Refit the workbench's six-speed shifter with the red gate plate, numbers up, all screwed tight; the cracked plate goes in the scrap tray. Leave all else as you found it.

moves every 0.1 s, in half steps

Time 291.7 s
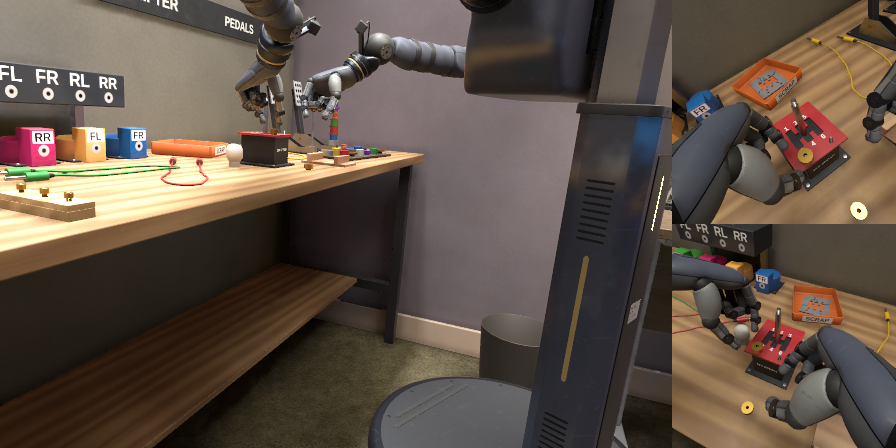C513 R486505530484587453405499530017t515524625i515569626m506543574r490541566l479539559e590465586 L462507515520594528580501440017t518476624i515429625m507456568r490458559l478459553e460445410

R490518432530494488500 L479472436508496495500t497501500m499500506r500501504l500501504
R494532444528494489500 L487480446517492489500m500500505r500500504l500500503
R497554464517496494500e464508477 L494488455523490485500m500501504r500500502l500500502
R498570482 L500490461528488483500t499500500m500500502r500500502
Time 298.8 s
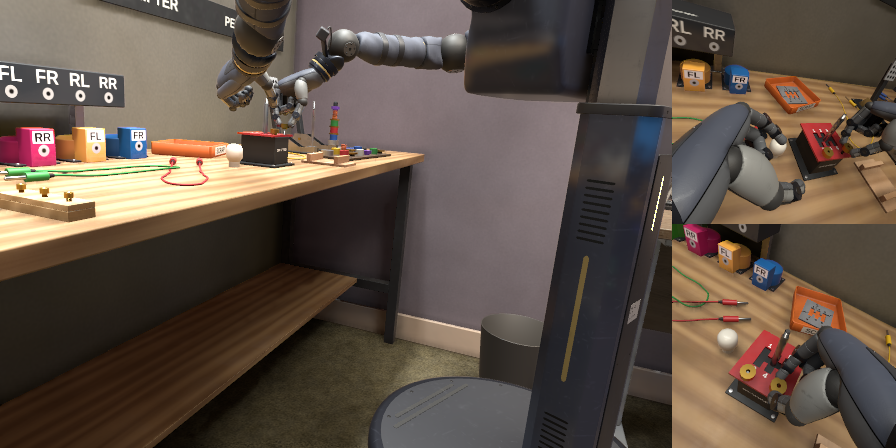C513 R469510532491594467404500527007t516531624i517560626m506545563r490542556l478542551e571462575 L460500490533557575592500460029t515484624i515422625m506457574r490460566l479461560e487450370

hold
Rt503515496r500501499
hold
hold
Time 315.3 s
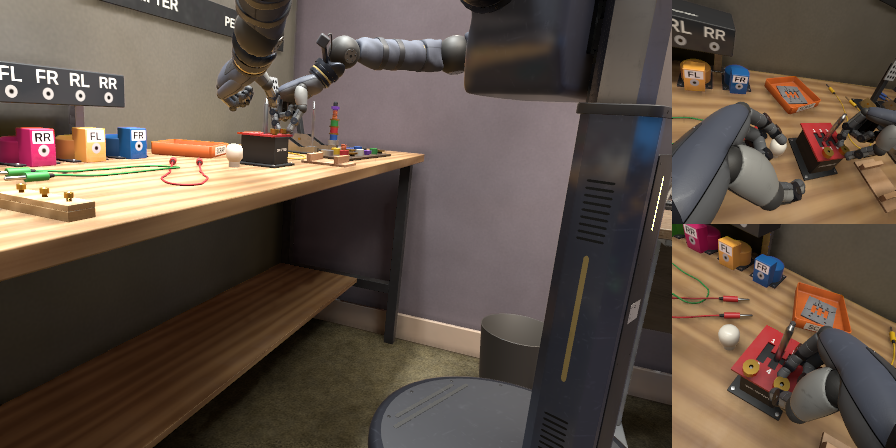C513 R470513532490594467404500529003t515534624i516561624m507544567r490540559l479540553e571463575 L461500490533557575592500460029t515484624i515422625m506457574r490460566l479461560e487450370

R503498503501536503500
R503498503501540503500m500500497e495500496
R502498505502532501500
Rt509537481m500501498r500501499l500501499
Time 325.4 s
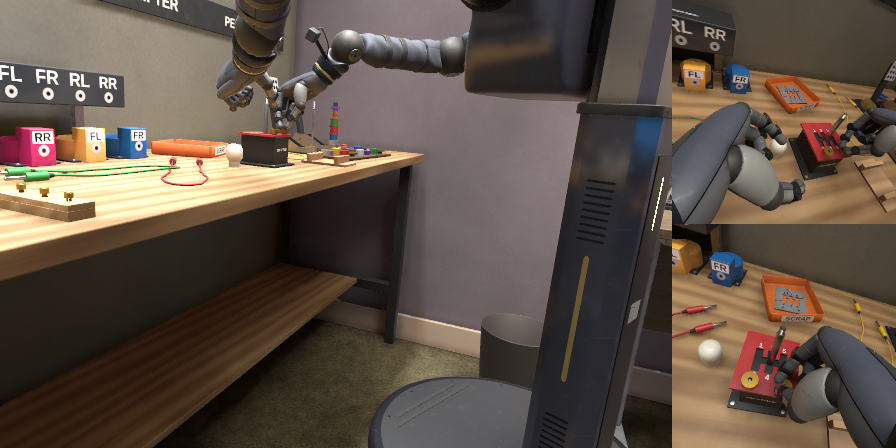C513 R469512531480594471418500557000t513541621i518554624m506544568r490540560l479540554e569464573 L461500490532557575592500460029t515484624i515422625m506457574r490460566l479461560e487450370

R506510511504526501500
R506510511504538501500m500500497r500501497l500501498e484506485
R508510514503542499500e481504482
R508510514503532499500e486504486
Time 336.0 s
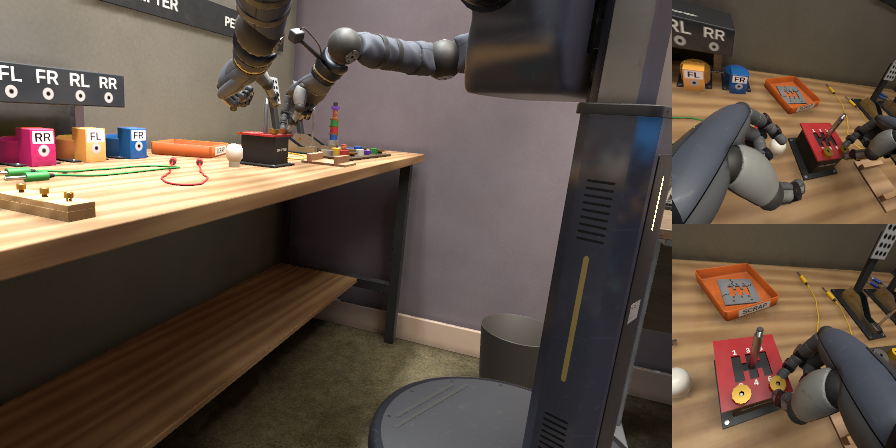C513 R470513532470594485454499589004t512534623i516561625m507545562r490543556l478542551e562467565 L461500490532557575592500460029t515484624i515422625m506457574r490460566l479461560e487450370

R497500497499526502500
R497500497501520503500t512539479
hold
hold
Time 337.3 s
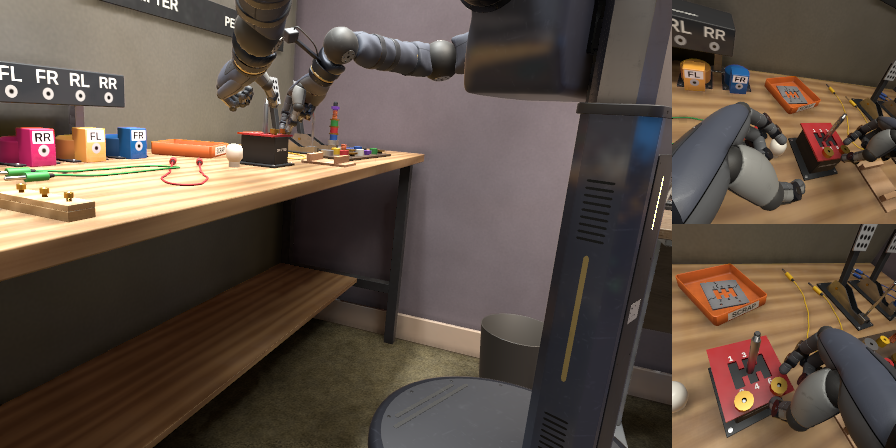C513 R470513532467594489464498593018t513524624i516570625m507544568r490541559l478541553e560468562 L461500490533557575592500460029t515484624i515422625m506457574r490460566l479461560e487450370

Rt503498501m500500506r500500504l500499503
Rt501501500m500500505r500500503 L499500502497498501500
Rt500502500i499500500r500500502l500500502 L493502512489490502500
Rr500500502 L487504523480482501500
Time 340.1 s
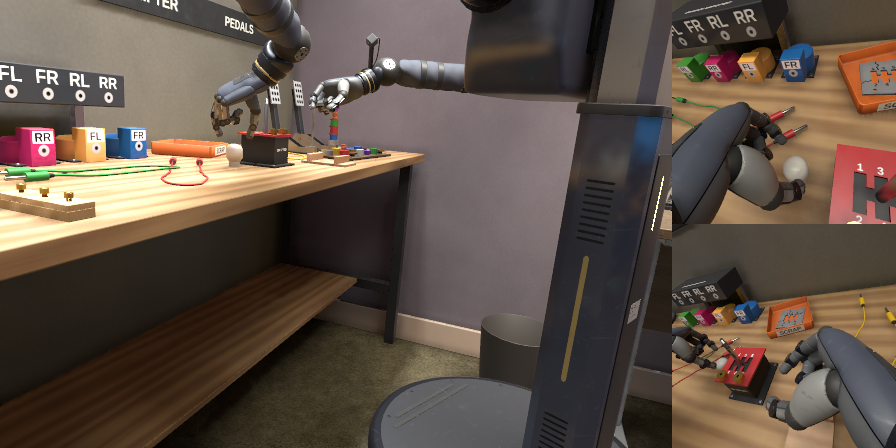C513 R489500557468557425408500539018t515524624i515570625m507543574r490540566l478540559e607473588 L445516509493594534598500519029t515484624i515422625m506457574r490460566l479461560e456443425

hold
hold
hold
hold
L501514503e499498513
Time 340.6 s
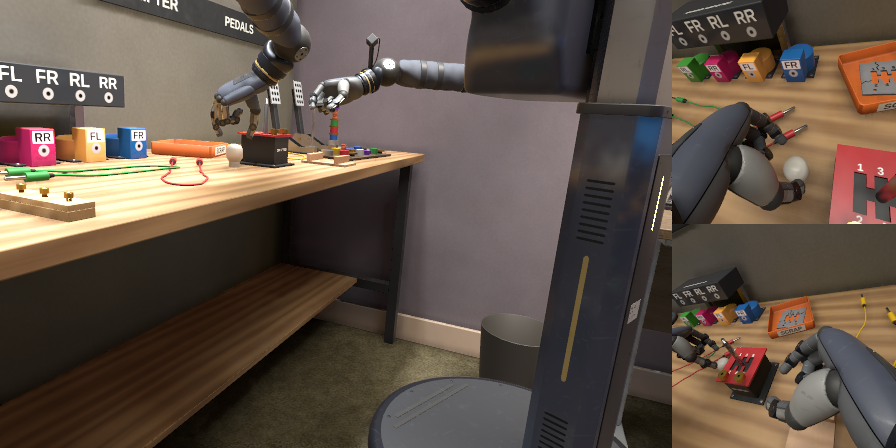C513 R489500557468557425408500539018t515524624i515570625m507543574r490540566l478540559e607473588 L445516509493594534598500519029t515484624i515422625m506457574r490460566l479461560e456443425

L501528503
L501530503
L500528500
L501526498
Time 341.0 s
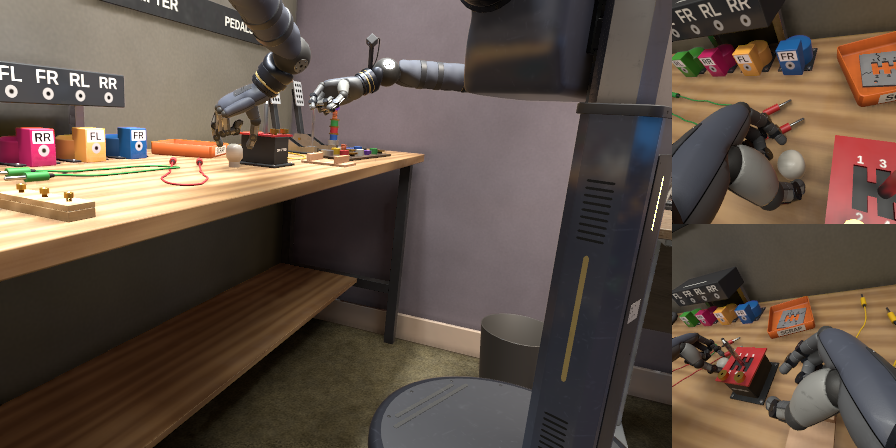C513 R489500557468557425408500539018t515524624i515570625m507543574r490540566l478540559e607473588 L446522510493594534598500519029t515484624i515422625m506457574r490460566l479461560e456445427

L501524498
L502516501
hold
hold
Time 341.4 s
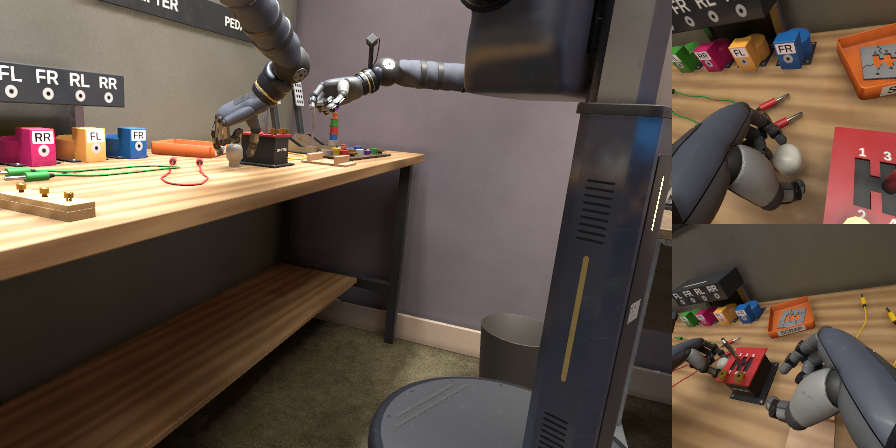C513 R489500557468557425408500539018t515524624i515570625m507543574r490540566l478540559e607473588 L446526510493594534598500519029t515484624i515422625m506457574r490460566l479461560e456446428

hold
Lt500494500i500505500
hold
hold
Lt500495500i500504500
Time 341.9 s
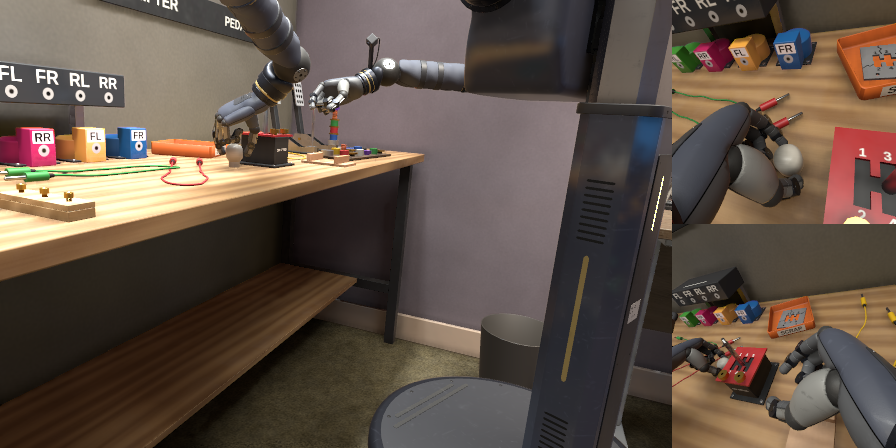C513 R489500557468557425408500539018t515524624i515570625m507543574r490540566l478540559e607473588 L446526510493594534598500519022t515479624i515426625m506457574r490460566l479461560e456446428

Li500504500
L498500499t500496500
Lt500496500i500499500
Lt500497499i500502500
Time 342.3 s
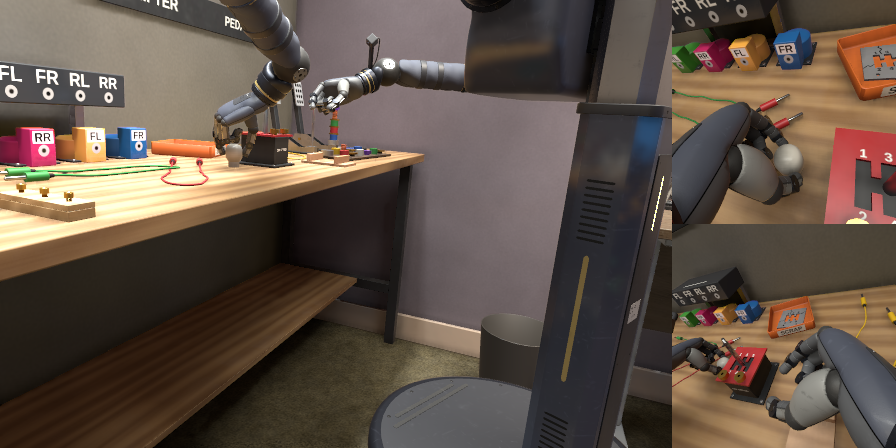C513 R489500557468557425408500539018t515524624i515570625m507543574r490540566l478540559e607473588 L446526510493594534598500519018t515475625i515428625m506457574r490460566l479461560e456446428

Lt500491498i501509499m500500498r500500498l500499498
Lt501487496i502516496m500500497r500500497l501500497
Lt501486496i502516496m500500497
Lt501485496i501516496m500500497r500500497l501499497
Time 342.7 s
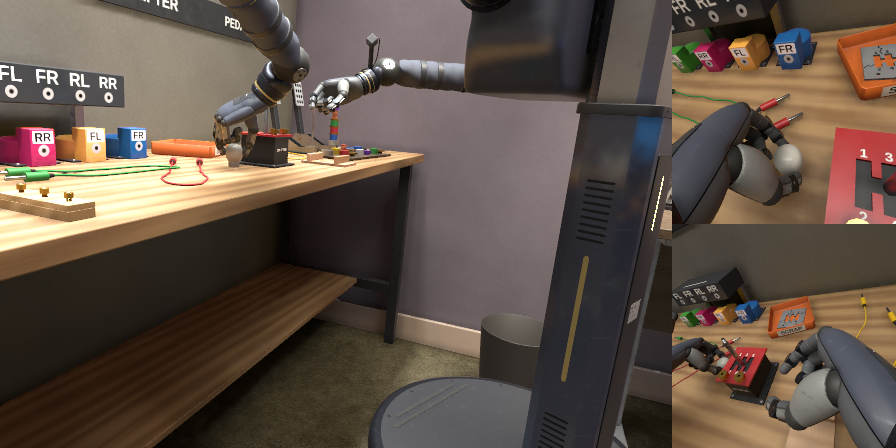C513 R489500557468557425408500539018t515524624i515570625m507543574r490540566l478540559e607473588 L445526510493594534598500519016t515475624i516430625m506457571r491460563l479461557e456446428

Lt501484496m500500497r500500497l501499497
Lm500500497
L502490501m500500497r500500497l500500498
L500474500
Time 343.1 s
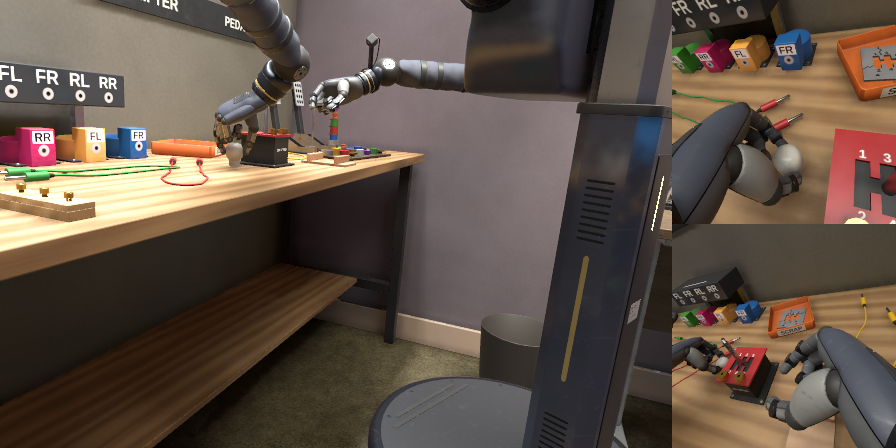C513 R489500557468557425408500539018t515524624i515570625m507543574r490540566l478540559e607473588 L446524510493594534598500519016t515475624i514430625m507457567r491460560l479460554e456446428

L500458500m500500497r499500497l500500498
L502444501e501472485
L500428500498500499500m500500497r500499498l500499498e503464486
L499412502e505464482
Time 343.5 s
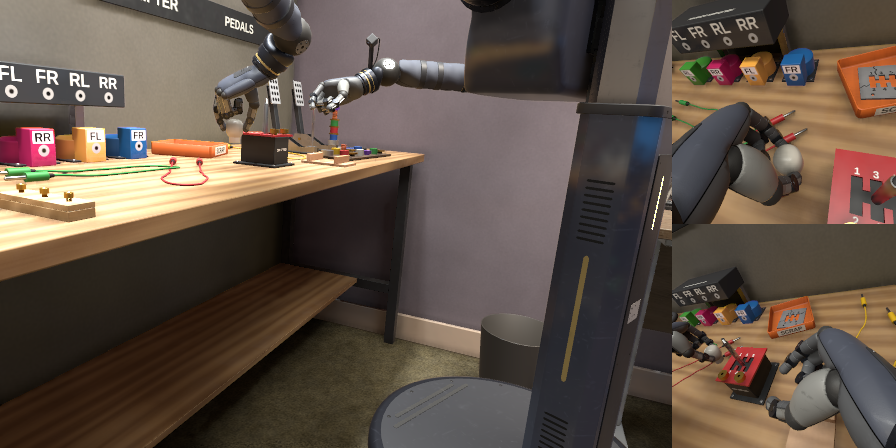C513 R489500557468557425408500539018t515524624i515570625m507543574r490540566l478540559e607473588 L446513510494594533598500519016t515475624i514430625m507457565r490460558l479460552e457441425

L499404502e505464476
L502402501m500499499r499499499l500499499e506466483
L506410507e506466496
L516426521e504468519
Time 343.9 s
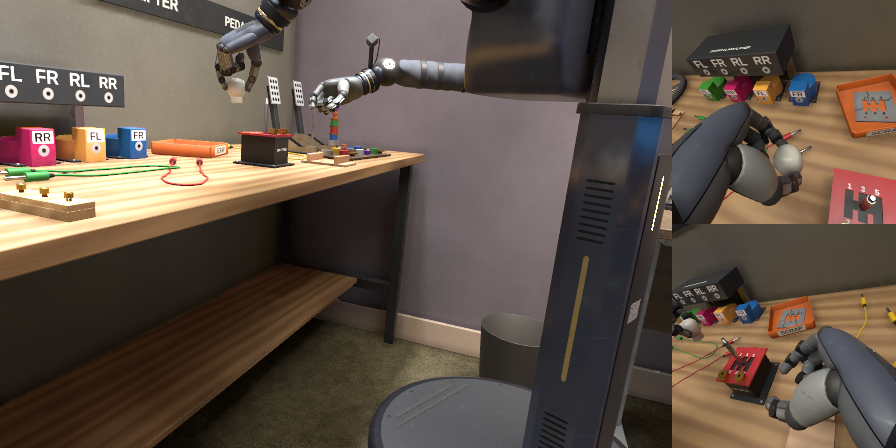C513 R489500557468557425408500539018t515524624i515570625m507543574r490540566l478540559e607473588 L446490511494594533598500519016t515475624i514430625m507456563r490459556l478458551e458433422

L524452537r500498499e500474539
L531482548e498482555
L535502554e498488566
L537508555e501492569
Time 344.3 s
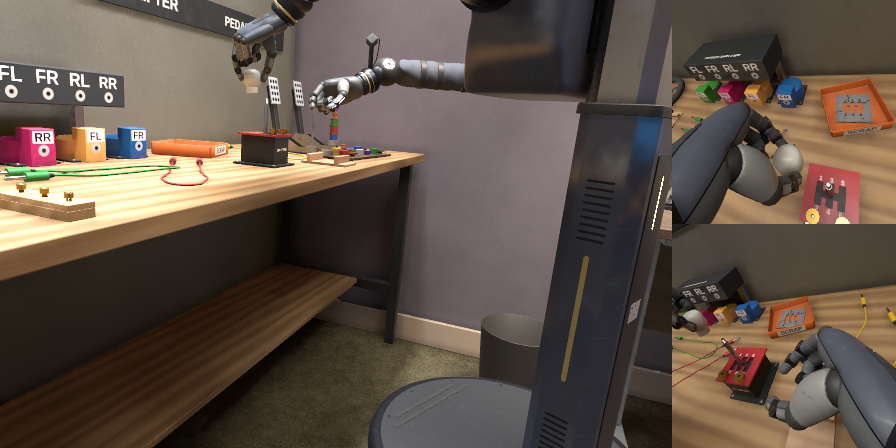C513 R489500557468557425408500539018t515524624i515570625m507543574r490540566l478540559e607473588 L453487522494594533598500519016t515475624i514430625m507456563r490457556l478458551e458429433

L534506550e503498563
L531504542e505496553
L521502529
L510502512
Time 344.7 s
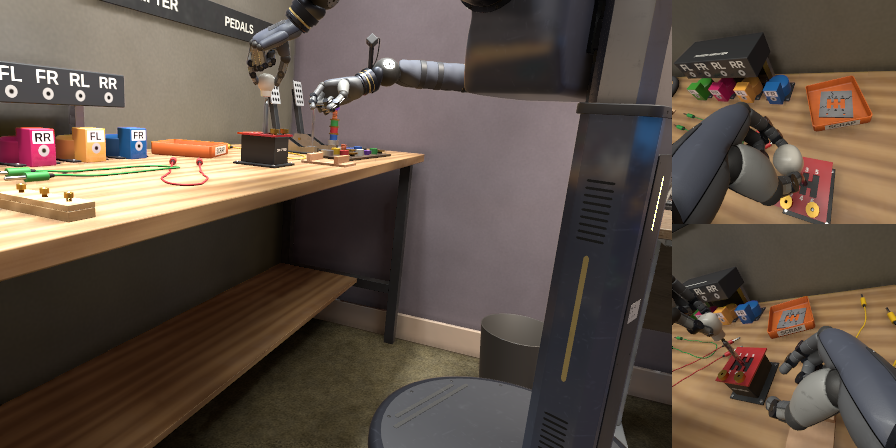C513 R489500557468557425408500539018t515524624i515570625m507543574r490540566l478540559e607473588 L459488530494594533598500519016t515475624i514430625m507456563r490457556l478458551e458428445

hold
hold
hold
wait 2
L500500500
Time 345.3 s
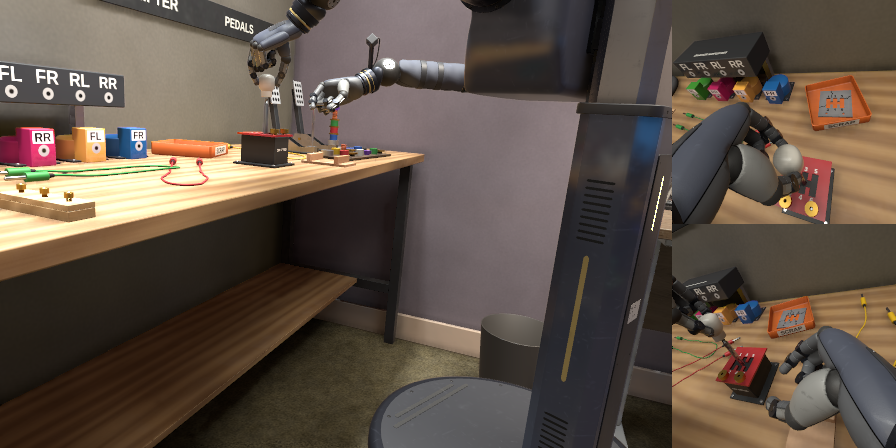C513 R489500557468557425408500539018t515524624i515570625m507543574r490540566l478540559e607473588 L459488530494594533598500519016t515475624i514430625m507456563r490457556l478458551e458428445

L500504500
L500506500
L500506500
L501506498
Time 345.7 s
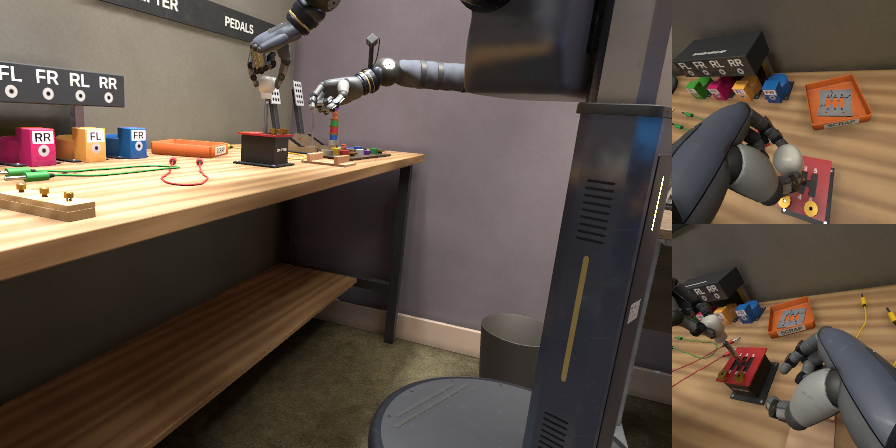C513 R489500557468557425408500539018t515524624i515570625m507543574r490540566l478540559e607473588 L459489530494594533598500519016t515475624i514430625m507456563r490457556l478458551e458428446

L501508498
L500508500
L500506500t500485496i503515496m500499500
hold
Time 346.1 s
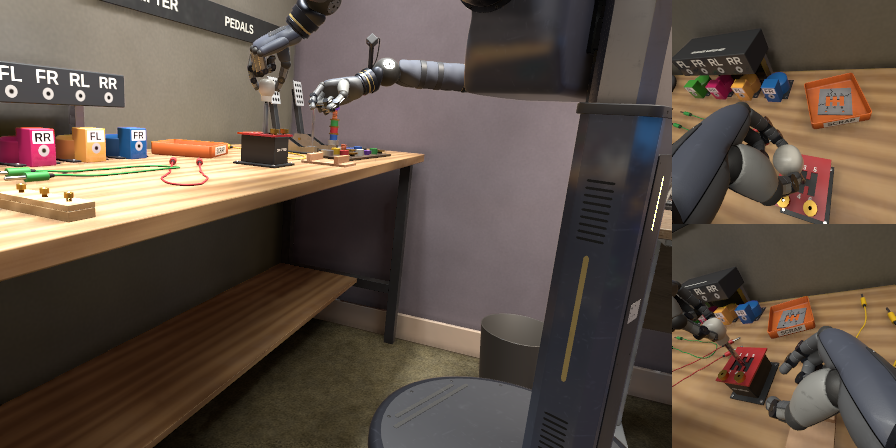C513 R489500557468557425408500539018t515524624i515570625m507543574r490540566l478540559e607473588 L459490530494594533598500519017t515475624i515430625m507455563r490457556l478458551e458429446

hold
hold
L498500499500516500500
L498500499500532500500
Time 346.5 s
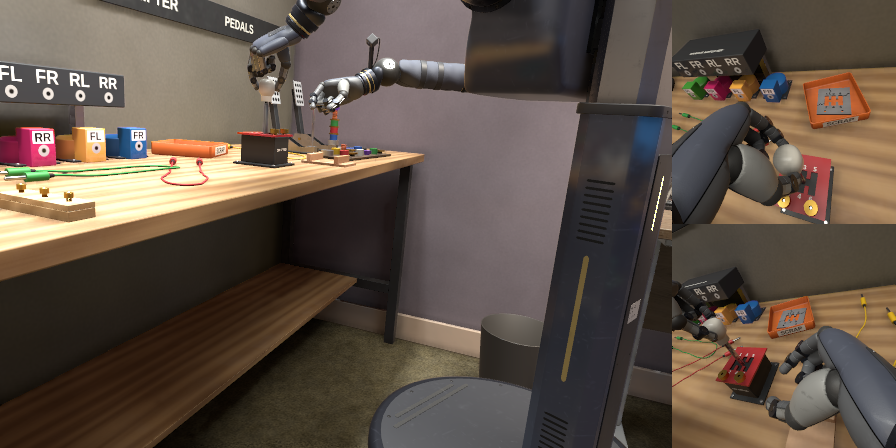C513 R489500557468557425408500539018t515524624i515570625m507543574r490540566l478540559e607473588 L459490530495594533599500514017t515475624i516431625m507455563r490457556l478458551e458429444

L498500499500538500500
L498500499500538500500e496502454
L497500501500538500500
L497500501500536500500
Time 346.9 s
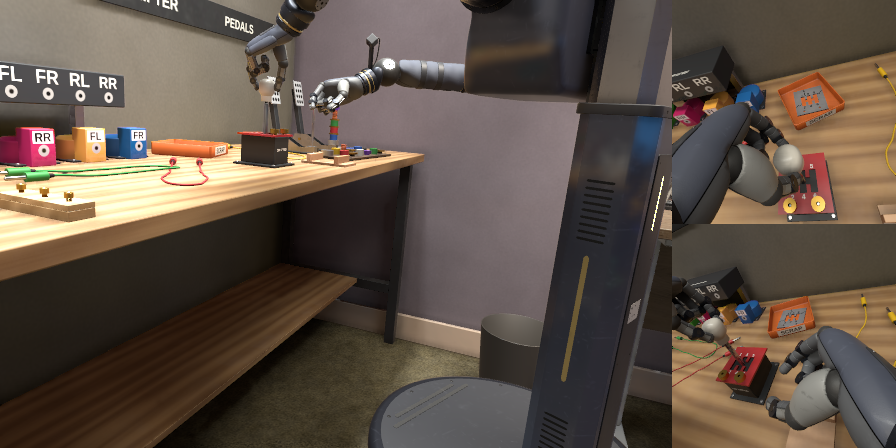C513 R489500557468557425408500539018t515524624i515570625m507543574r490540566l478540559e607473588 L459490530505594533599500485017t514475624i516431625m507455563r490457556l478458551e457431435

L498500499503522499500
hold
hold
L500504500t501488498i501511498
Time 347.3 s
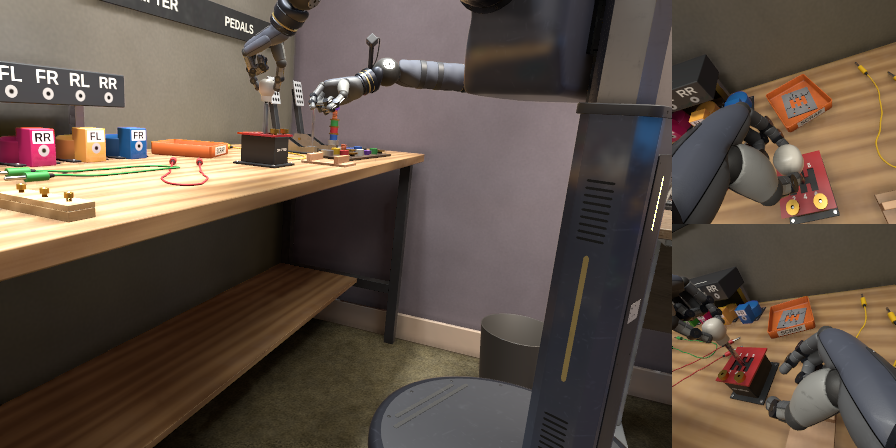C513 R489500557468557425408500539018t515524624i515570625m507543574r490540566l478540559e607473588 L459490530509594533597500475017t515475624i516431625m507455563r490457556l478458551e457432431

L499508497t500496499i500504499
L493508478t500501500i500499500
L494508461498500499500t500502500i500498500
L511504459t499502500
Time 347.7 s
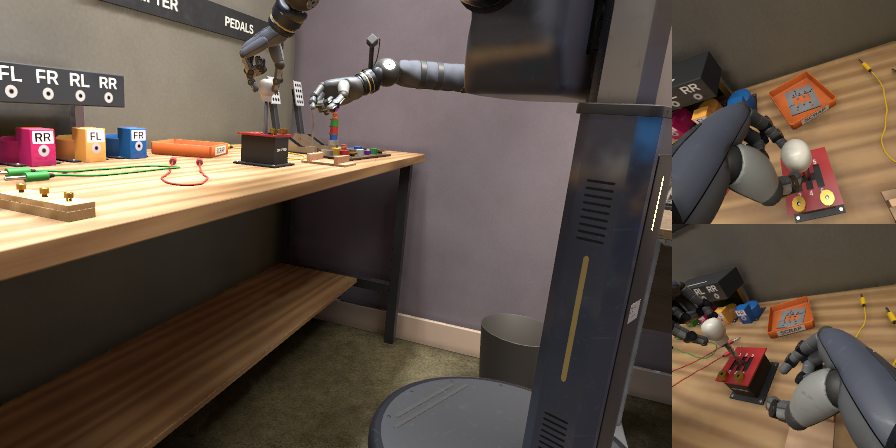C513 R489500557468557425408500539018t515524624i515570625m507543574r490540566l478540559e607473588 L458492526509594533597500475018t515475624i516430625m507455563r490457556l478458551e457433426

L528496477t500504500m500501503r500502502l500501502e503492493
L516496508m500502507r500501504l500501503
L493500534i500499500m500502507r500503505l501502506
L492504544m500500506r500501506
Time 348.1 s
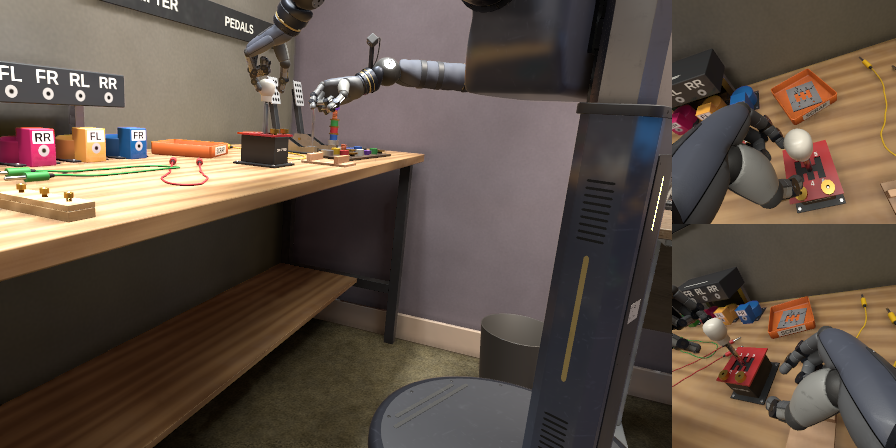C513 R489500557468557425408500539018t515524624i515570625m507543574r490540566l478540559e607473588 L460491526508594533597500476022t515479624i514426625m507457569r490459559l478460554e457432428

L508504546l501501504
L528502539m500500502r500500502l500500502
L533500530i500503500r500500501
L488500525i500505500r500500501e502496522
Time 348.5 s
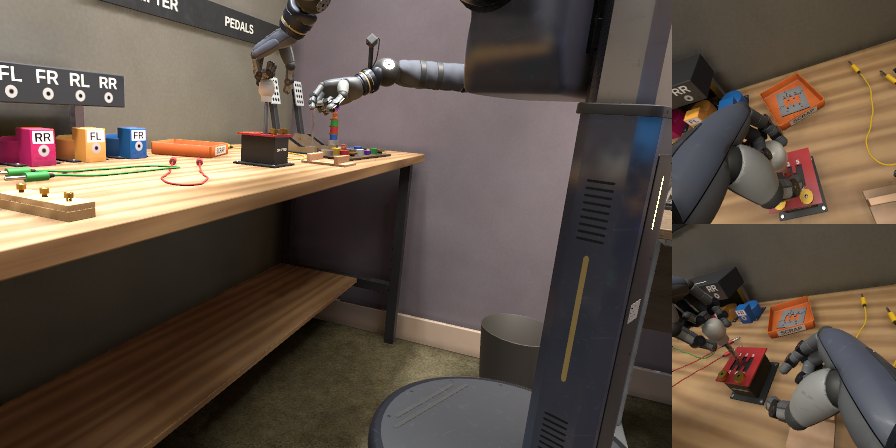C513 R489500557468557425408500539018t515524624i515570625m507543574r490540566l478540559e607473588 L464491534508594533597500476023t515479624i515426625m507456572r490460563l479461558e457431437

L440502522e501496503
L454500497i500501500e499500480
L497500469i500499500m500500501r500500501l500500501
L508500456
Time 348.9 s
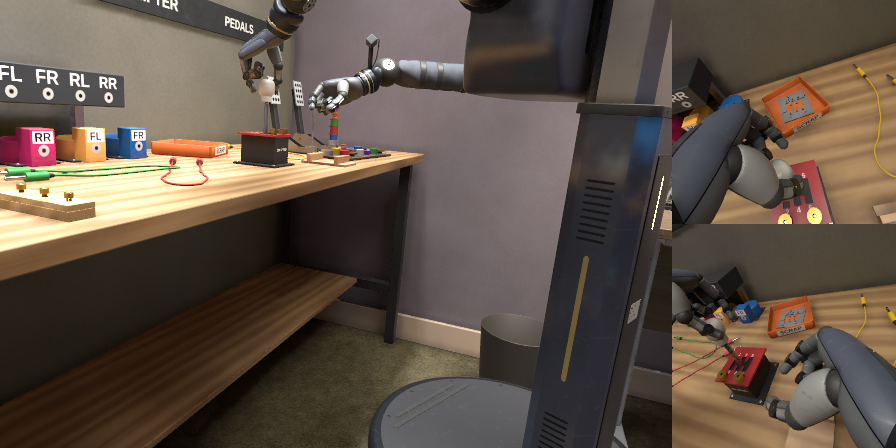C513 R489500557468557425408500539018t515524624i515570625m507543574r490540566l478540559e607473588 L457492534509594533597499475022t517480624i515428625m507457572r490460564l478461558e457431434

L496498455t498500500r500500501
L473500464
L468502473t498497500
L516500476t498496500
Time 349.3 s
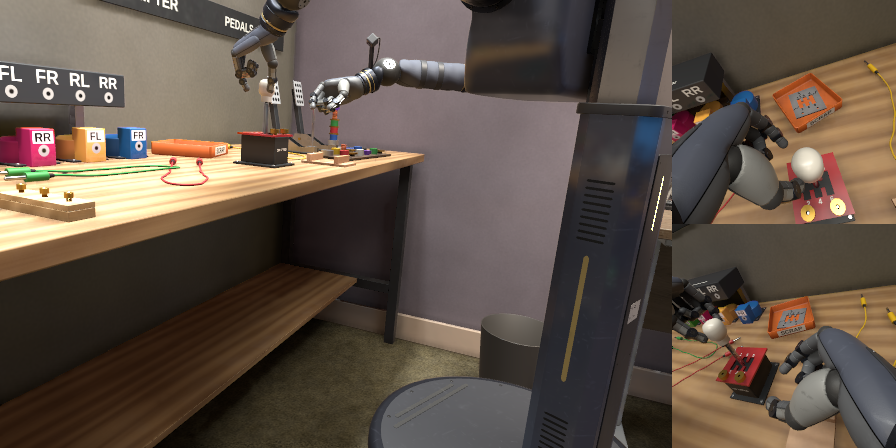C513 R489500557468557425408500539018t515524624i515570625m507543574r490540566l478540559e607473588 L453492526509594533597500476024t515481624i515427625m507457573r490460565l478461559e457433425

L565496480t499497500m500500501
L545496505t500499500r500500501e500490522
L503500531t501500500l501500501e499490536
L492502544t501501500e499492542
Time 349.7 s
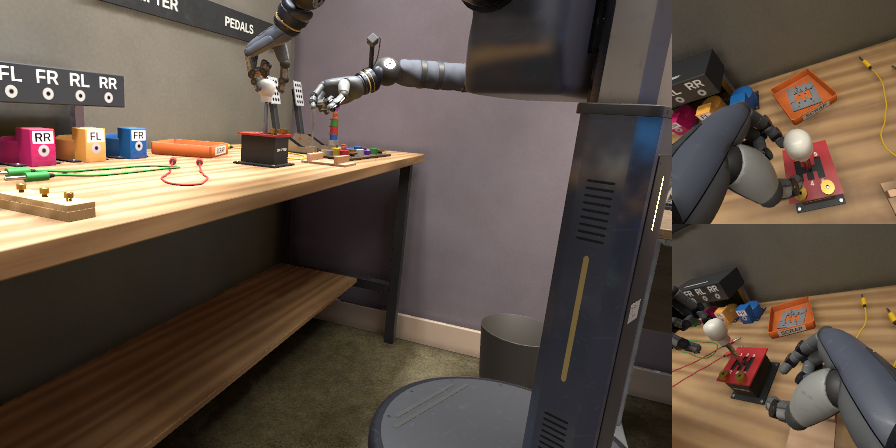C513 R489500557468557425408500539018t515524624i515570625m507543574r490540566l478540559e607473588 L460491526508594533597500476022t514479624i514426625m507457574r490460566l478461559e457432428

L507504548
L528502539
L532500527i501503500
L488500525i501504500
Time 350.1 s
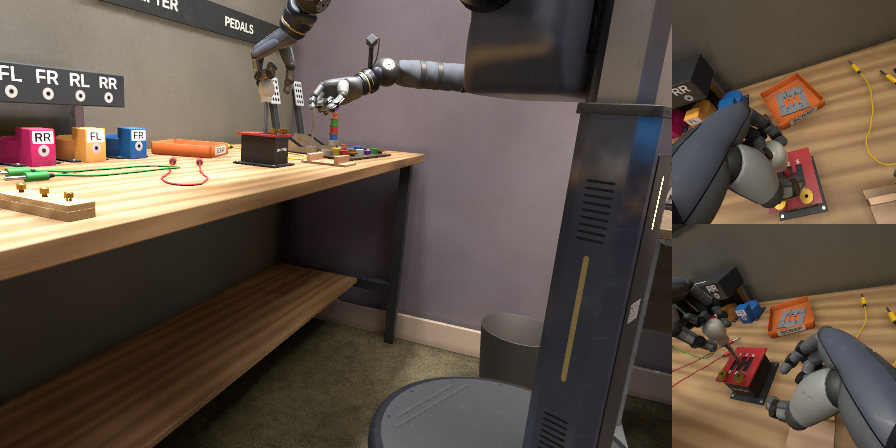C513 R489500557468557425408500539018t515524624i515570625m507543574r490540566l478540559e607473588 L464491534508594533597500476024t515480624i515425626m507457574r490460566l479461560e457431437

L439500524i500504500
L455502500i500501500e499500485
L497500469i499499500e500496468
L509498454
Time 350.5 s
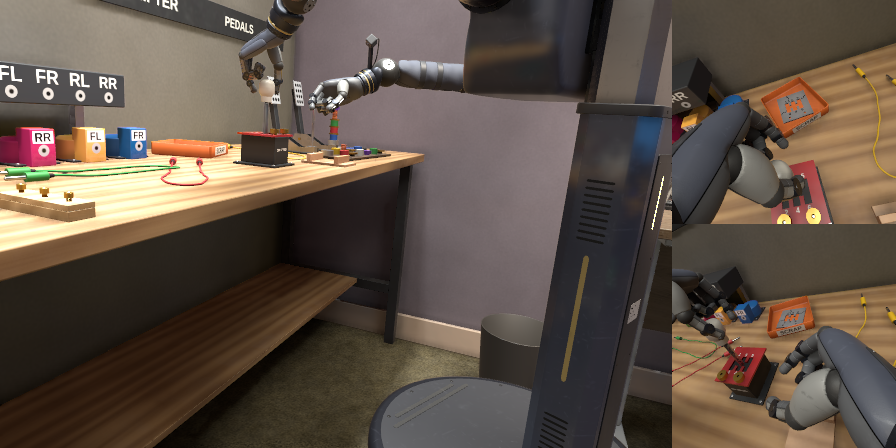C513 R489500557468557425408500539018t515524624i515570625m507543574r490540566l478540559e607473588 L456492535509594533597499475022t517480625i515428626m507457574r490460566l479461560e457431435

L495500453i500499500
L473502464t497498500
L468502473t497497500
L514500475t498495499
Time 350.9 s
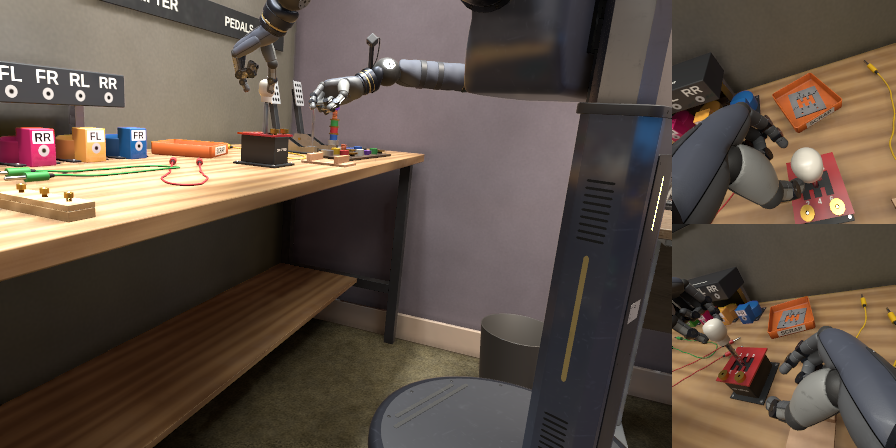C513 R489500557468557425408500539018t515524624i515570625m507543574r490540566l478540559e607473588 L453492526509594533597500476024t514481625i515427626m507457574r490460566l479461560e457433425

R500500500 L565496480e501490496
L547496505t501500500
L503498531
R499500502 L492502544
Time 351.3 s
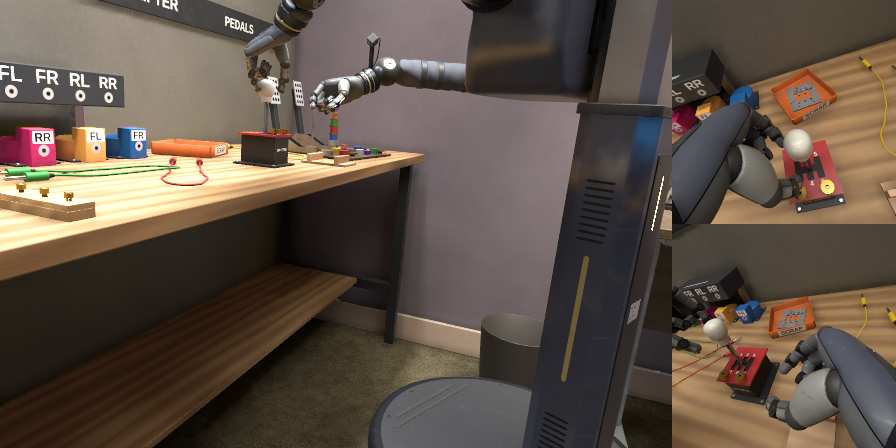C513 R489500557468557425408500539018t515524624i515570625m507543574r490540566l478540559e607473588 L461491525508594533597500476022t514479624i515426626m507457574r490460566l479461560e457432428

L508504546i501502500
L528502539i500503500
L532500529
L486500525i500505499
